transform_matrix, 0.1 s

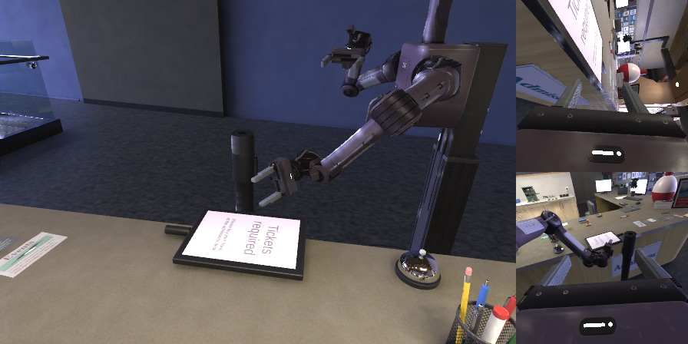R 363 33 1236, 33 91 -24, 94 -34 0, 110. L 571 474 927, 60 78 -16, 29 -3 96, 69. Camera 418 1261 1363, 18 -89 -42, -98 -20 -1
right matrix: 0.078 0.939 0.334 0.363 0.226 -0.343 0.912 0.033 0.971 0.005 -0.239 1.236; gripper: 0.110
left matrix: -0.745 0.291 0.600 0.571 0.621 -0.027 0.784 0.474 0.244 0.956 -0.161 0.927; gripper: 0.069

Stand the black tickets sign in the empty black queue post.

right matrix: 0.076 0.940 0.334 0.362 0.225 -0.342 0.912 0.033 0.971 0.006 -0.237 1.236
left matrix: -0.805 0.181 0.566 0.570 0.573 -0.012 0.819 0.472 0.155 0.983 -0.094 0.911
